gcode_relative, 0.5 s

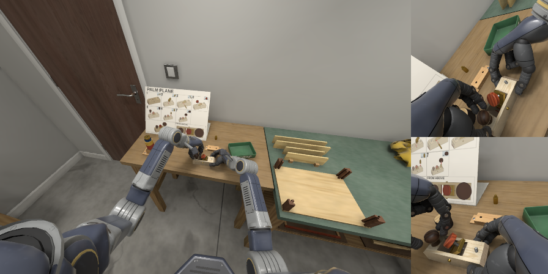R 570 22 23, 6 67 -74, 100 -8 1, 32, tips 15 23 124, 24 70 126, 6 70 125, -10 43 56, -22 42 51. L 572 108 61, 0 0 -100, -83 57 0, 27, tips 15 -25 124, 24 -68 126, 6 -68 125, -10 -41 60, -21 -39 55. Base. Head 6 43. Camera 115 10 625, 73 8 -68, 11 -99 0

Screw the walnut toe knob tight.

T1 G91 G1 X0.0 Y-0.3 Z0.0 A0.0 B0.0 C0.0 S16.9
T2 G91 G1 X0.0 Y-0.1 Z0.2 A-0.2 B0.1 C59.0 S27.7
T2 M100 (ring) 0.1 -0.2 4.8
T2 M100 (little) -0.3 0.3 2.2
